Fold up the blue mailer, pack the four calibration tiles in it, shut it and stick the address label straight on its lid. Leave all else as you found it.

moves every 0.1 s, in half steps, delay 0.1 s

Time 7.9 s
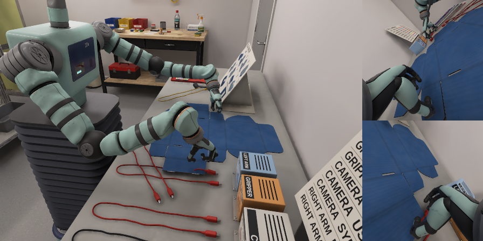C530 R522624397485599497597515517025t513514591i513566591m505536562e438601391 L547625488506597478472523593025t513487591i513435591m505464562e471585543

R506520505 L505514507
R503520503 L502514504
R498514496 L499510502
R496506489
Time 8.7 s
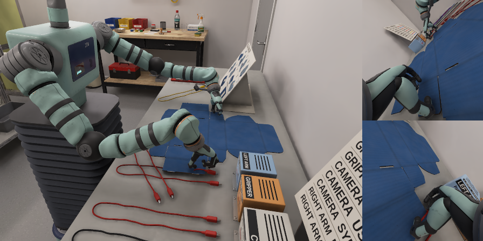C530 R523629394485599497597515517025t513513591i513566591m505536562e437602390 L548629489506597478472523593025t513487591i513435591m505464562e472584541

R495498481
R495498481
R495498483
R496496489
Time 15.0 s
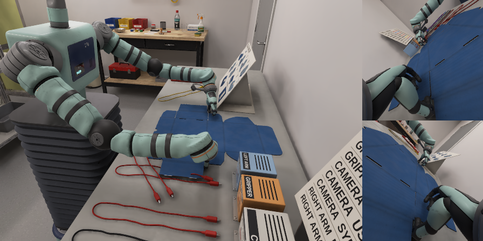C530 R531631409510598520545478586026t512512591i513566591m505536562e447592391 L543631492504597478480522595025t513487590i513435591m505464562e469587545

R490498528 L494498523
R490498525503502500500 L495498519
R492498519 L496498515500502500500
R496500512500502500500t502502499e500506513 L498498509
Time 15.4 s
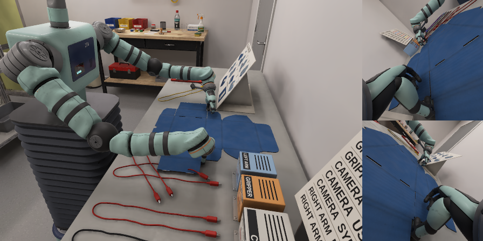C530 R530630414511597520546477586027t513512591i513566591m505536562e445595392 L542631497504598478481522596025t513487590i513435591m505464562e468588548

R497500507 L497498503
Rt502503499
hold
hold
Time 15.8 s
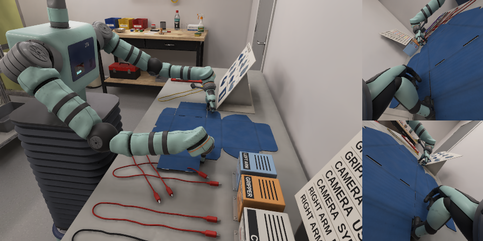C530 R530631415511597519547478586025t514513590i513566591m505536562e445596394 L542631498504598478481522596025t513487590i513435591m505464562e468588548

hold
R499498502 L498498499
R503496493 L508496506
R507494485500504500500 L517494514
R516492487500512500500t499500500 L525492507498492499500
R522490495500518500500t498499500 L524492496500484500500
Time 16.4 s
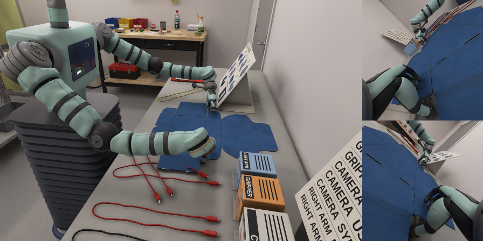C530 R531630413511597520547478585024t515515590i513566591m505536562e445595393 L544631500504597478481522596025t514487590i513435591m505464562e470585547

R516492500500512500500 L512492494500486500500
hold
hold
R496496502 L497496500
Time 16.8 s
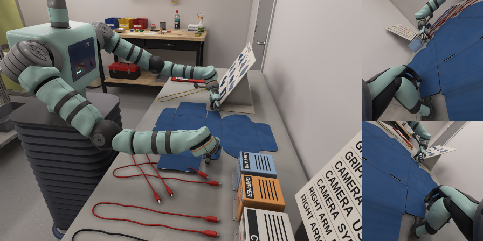C530 R535630412512597519554478581024t513514590i513566591m505536562e447594394 L548630499505597478473523594025t514487590i513435591m505464562e471585545

hold
hold
R497502500 L497500500
R497504503 L496504499
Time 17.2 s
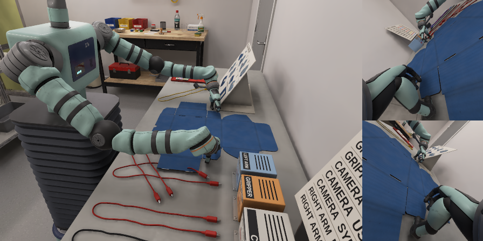C530 R534630413512597519554478581025t513514590i513566591m505536562e447594394 L548630499506597478473523594025t514487590i513435591m505464562e471584545

R498502509 L495502493
R500498513 L494498488
R500498510t501499500 L496498489
R498496509t501500500 L496498492t500499500
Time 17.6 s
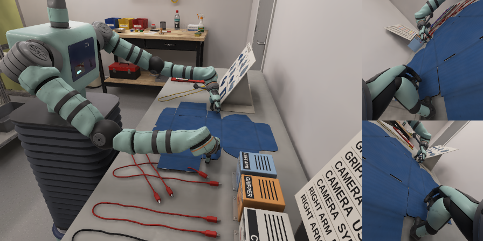C530 R535631414512598519554478581026t512512590i513566591m505536562e447594394 L548631498506597478473523594026t513488591i513435591m505464562e471585545

R499494507 L496494492
R499488507 L496490492
R499484507t504503499 L496484492
R499480507 L496480492
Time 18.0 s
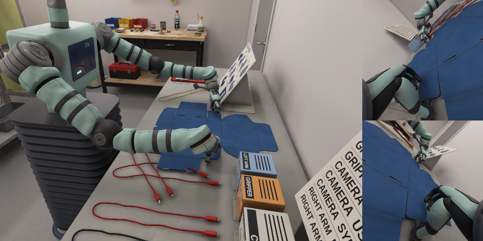C530 R535630415512598519554478581028t511511591i513566591m505536562e447594395 L548630497505597478473522594027t511489591i513435591m505464562e471585545

R498474509t504504499 L495476491t503496498
R498472512t504505498 L494472488t504496498
R500470516 L494468482t505495498
R501468521t505506498 L495468478
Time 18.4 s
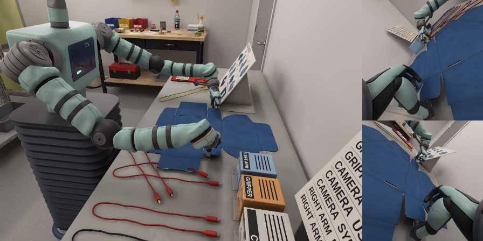C530 R535625415512598518554478581028t512511591i513566591m505536562e447594394 L548625497506597478473522594027t511489591i513435591m505464562e471584546

R503466528 L494468472t506495498
R504470537t505505498 L492470465
R506478543505502497500 L491478457496500499500
R507488549509502495500t505503499 L490488451491500498500t506498499
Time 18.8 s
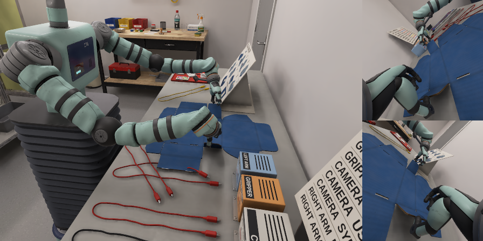C530 R536617421513597518554478581023t514515589i513566591m505536562e449592395 L547617492506597478474523594023t512485589i513435591m505464562e472582546

R507502555513500493500 L490502446487500497500t506500500
R509514556515500491500t504498501 L490514443483500496500t507503501
R507528552517502488500t502494503e486522517 L490528446478500495500t505505503
R506526546520502485500t500493503e484520507 L492526452475498493500t502506502
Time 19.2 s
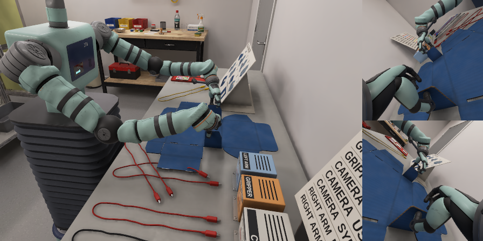C530 R537617432517595527553468579020t518518588i513566591m505536562e449593400 L545617480508595469475532591021t517483589i513435591m505464562e471585543

R501520537518500487500t498495502e488514506 L489520463478498492500t500504502
R496520530517500488500t497497501e492510507 L487520472482498493500t498503501m500500501
R495520522513500490500t497498501e495506506 L489520478487500494500t497502501
R499520514508500493500t497499500e498502506 L494520485490500497500t497501500
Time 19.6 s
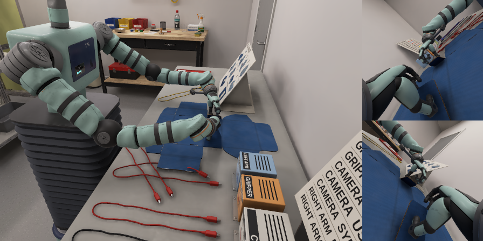C530 R539622440526588539550453573026t515512591i513566591m505536562e446598401 L544622472512589455476546585026t517487590i513435591m505464562e467592538

R499514507505500497500e501500506 L498514493494500498500t497501500
Rt498500500e502498504 Lt497500500
Rt499500500 Lt499500500
hold
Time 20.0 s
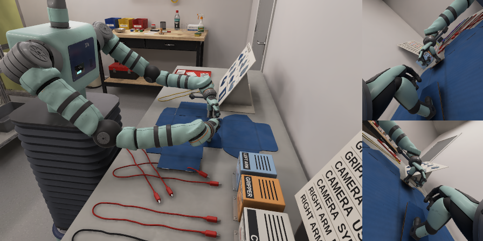C530 R539625442528586542548450572026t513512591i513566591m505536562e445598402 L543625470513587452477550583026t513488591i513435591m505464563e466593535

R496498502t501500500 L496498499t500499500
R498508506 L495506496
R499516507t502501500 L496514492
R499514504t502501500 L498514493
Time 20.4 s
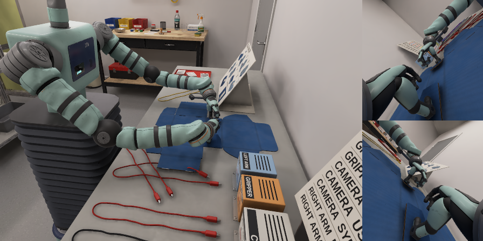C530 R539626442528586542548450572026t513512591i513566591m505536562e445598403 L543626470513587452477550583026t513487591i513435591m505464563e466593534

Rt502501500 L497510497t500499500
R500496497497500503500e503494490 L500496503502500501500
R500478490493500505500t504500500e503492477 L504478511506500502500
R499456473489502507500t503500500 L506456525512500504500t502500500
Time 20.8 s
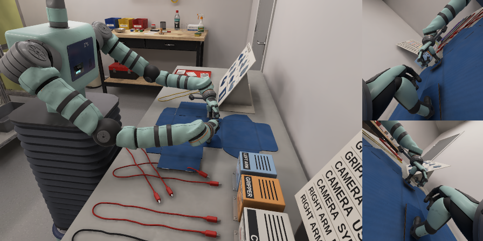C530 R539626442526588540549453573025t514513591i513566591m505536562e446597402 L543626470513588454476548585024t513486590i513435591m505464563e466593534

R490442458484500510500 L502444542519500505500
R486446447483500512500t499500500 L502448555521500506500
R486456440483500512500t498500500 L506456559521500506500t500501500
R492456455487500510500t497500500 L506454543516500505500t499501500
